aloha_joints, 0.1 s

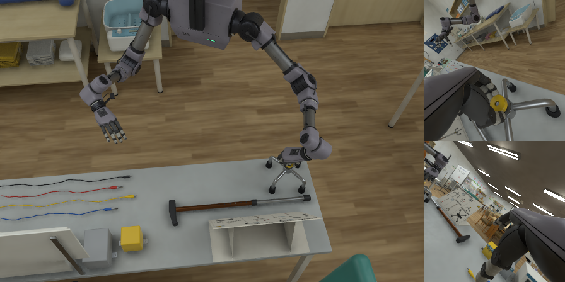R joints 18 20 104 73 -68 -44, 579 -191 256, 33 47 -82, 47 67 58, 96, tips 15 -12 123, 26 105 124, 5 106 125, -16 106 122, -40 102 103. L joints 12 56 75 90 -102 -102, 376 544 141, 1 0 -100, 7 100 0, 32, tips 16 -19 124, 22 -67 125, 5 -66 125, -12 -43 55, -28 -40 51. Torso joints 477. Base. Camera 1405 524 1669, -55 -19 -82, -34 94 1
[0.203, 0.970, 1.308, 1.573, -1.776, -1.772, 0.34, 0.016, -0.019, 0.124, 0.022, -0.067, 0.125, 0.005, -0.066, 0.125, -0.012, -0.043, 0.055, -0.028, -0.040, 0.051, 0.321, 0.346, 1.811, 1.280, -1.194, -0.774, 1.00, 0.015, -0.012, 0.123, 0.026, 0.105, 0.124, 0.005, 0.106, 0.125, -0.016, 0.106, 0.122, -0.040, 0.102, 0.103, 0.477, 0.000, 0.000, 0.000]

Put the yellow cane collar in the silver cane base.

[0.212, 0.945, 1.279, 1.542, -1.776, -1.796, 0.18, 0.017, -0.038, 0.120, 0.021, -0.058, 0.123, 0.005, -0.058, 0.122, -0.012, -0.043, 0.055, -0.027, -0.040, 0.051, 0.321, 0.346, 1.811, 1.280, -1.194, -0.774, 1.00, 0.015, -0.012, 0.123, 0.026, 0.105, 0.124, 0.005, 0.106, 0.125, -0.016, 0.106, 0.122, -0.040, 0.102, 0.103, 0.477, 0.000, 0.000, 0.000]
